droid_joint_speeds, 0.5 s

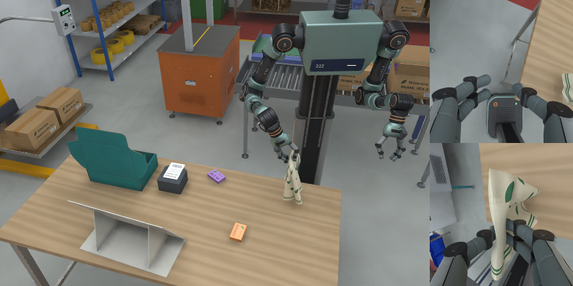R joints -9 24 119 52 -92 121, 390 -204 251, 13 49 -86, -21 -84 -51, 0, tips 0 -10 145, 12 7 147, -12 6 147. L joints -10 -6 132 3 -100 89, 420 191 290, 38 -13 -91, -3 -99 14, 31, tips 0 25 145, 12 -23 147, -12 -23 147. Torso joints 930. Base. Camera 1593 -466 1297, -78 -5 -62, -3 100 -4

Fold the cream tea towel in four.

[-0.07, 0.08, -0.08, -0.24, -0.02, -0.07, 1.00, 0.000, 0.000, 0.000, 0.000, 0.000, 0.000, 0.000, 0.000, 0.000, 0.00, -0.01, 0.00, -0.01, 0.00, 0.00, 0.76, 0.000, 0.000, 0.000, 0.000, 0.000, 0.000, 0.000, 0.000, 0.000, 0.000, 0.000, 0.000, 0.000]
